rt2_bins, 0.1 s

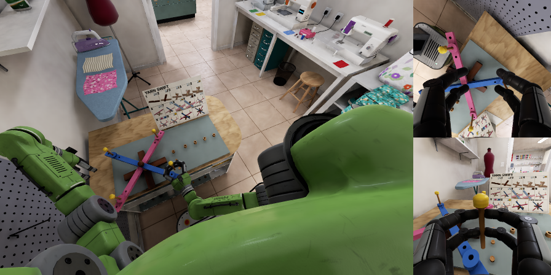R 397 35 195, 98 18 -8, 18 -98 -1, 4, tips 18 -11 129, 18 10 129, -18 10 129, -18 -10 130. L 493 383 286, 0 0 -100, 81 59 0, 50, tips 18 33 146, 18 -33 147, -18 -33 147, -18 33 146. Base. Camera 93 -28 887, 47 -21 -86, -42 -91 0

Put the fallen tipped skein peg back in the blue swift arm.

0 125 137 123 128 128 128 255 128 128 128 128 128 128 128 128 128 128 128 128 128 128 128 128 128 128 154 128 128 128 128 128 128 128 128 128 128 128 128 128 128 128
